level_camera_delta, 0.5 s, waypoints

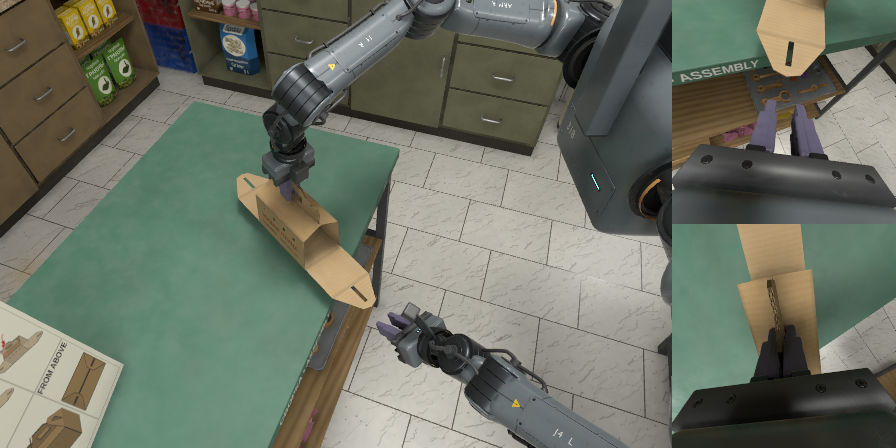R -114 740 713, -9 99 11, 77 0 63, 8. L 89 879 470, -52 58 63, 77 0 64, 22. Base. Camera 919, -1 77 64, 100 2 0

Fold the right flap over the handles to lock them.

R500521501500501500492 L468514539500501501500 B500500500
